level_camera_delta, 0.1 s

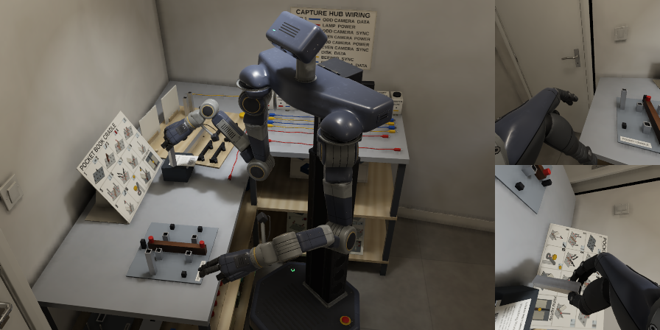R -364 1041 1559, -51 73 46, -68 -1 -74, 15, tips 15 31 124, 24 61 125, 7 61 125, -10 43 56, -22 42 51. L -135 1063 928, -45 80 38, 86 28 43, 96, tips 15 12 123, 23 -106 124, 6 -106 125, -10 -40 66, -21 -39 60. Base. Camera 1260, -3 60 80, 100 5 0

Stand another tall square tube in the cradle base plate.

R504509449499487500485t501516495i498491497m499491497r500499500l500500500 L500500500t500500500i499500500m500500500r500500500l500500501 B500500500
